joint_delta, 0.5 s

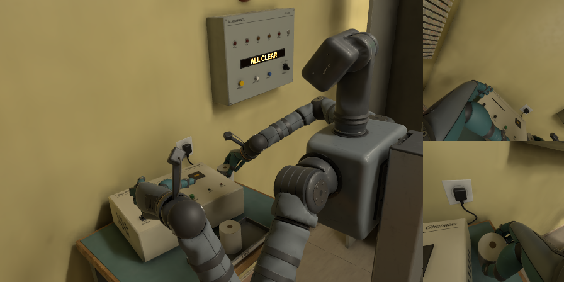R joints 91 33 -110 101 -143 68 -40, 561 -89 73, 35 37 -86, 73 -68 0, 56, tips 15 13 124, 21 83 125, 4 84 125, -12 78 122, -27 87 110. L joints -11 41 79 128 98 -88 67, 313 348 321, 55 -79 -28, -81 -58 4, 96, tips 15 12 123, 21 -106 124, 4 -106 125, -13 -107 122, -28 -104 102. Torso joints 741. Camera -258 718 696, 68 -62 -39, -69 -71 -8

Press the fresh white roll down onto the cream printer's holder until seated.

R639522554516675497336485t505553479i499465492m501480495r500491498l500501500 L501504500498501500502500 T498
